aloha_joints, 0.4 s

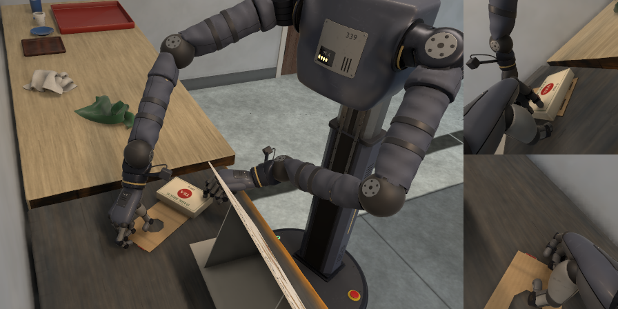R joints 65 28 -105 57 86 -22 26, 631 -151 789, -16 23 -96, 97 23 -10, 26, tips 16 19 107, 16 75 107, 6 44 74, -10 40 66, -21 39 59. L joints 46 13 -111 95 -34 -55 99, 391 -131 810, 37 -31 -88, -67 56 -48, 18, tips 15 -24 124, 15 -69 125, 6 -44 74, -10 -41 66, -21 -39 59. Torso joints 787. Camera 1034 526 1639, -59 -55 -59, -72 69 7
[0.795, 0.229, -1.945, 1.656, -0.585, -0.963, 1.728, 0.18, 0.015, -0.024, 0.124, 0.015, -0.069, 0.125, 0.006, -0.044, 0.074, -0.010, -0.041, 0.066, -0.021, -0.039, 0.059, 1.141, 0.487, -1.836, 1.003, 1.496, -0.387, 0.448, 0.27, 0.016, 0.019, 0.107, 0.016, 0.075, 0.107, 0.006, 0.044, 0.074, -0.010, 0.040, 0.066, -0.021, 0.039, 0.059, 0.787]

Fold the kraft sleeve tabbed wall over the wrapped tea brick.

[0.794, 0.223, -1.949, 1.635, -0.557, -0.953, 1.720, 0.03, 0.015, -0.024, 0.124, 0.016, -0.058, 0.123, 0.006, -0.044, 0.074, -0.010, -0.041, 0.066, -0.022, -0.039, 0.060, 1.118, 0.479, -1.827, 0.979, 1.508, -0.376, 0.421, 0.29, 0.016, 0.018, 0.107, 0.016, 0.077, 0.107, 0.006, 0.044, 0.074, -0.010, 0.040, 0.066, -0.021, 0.039, 0.060, 0.786]
